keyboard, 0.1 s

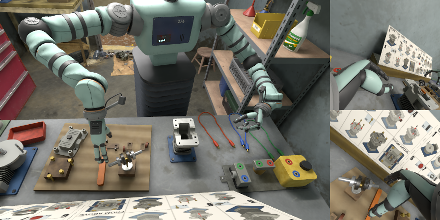R -159 524 322, 10 99 10, 0 10 -99, 76, tips 12 -5 104, 18 84 106, 3 84 105. L 314 520 440, -96 26 -9, -9 0 100, 5, tips 13 -26 104, 13 -52 105, 5 -37 62. Base. Camera 678, 4 72 69, 100 -6 0

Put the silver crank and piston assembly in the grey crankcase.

R> d8 r2 s1 k1 e8 j1 x1
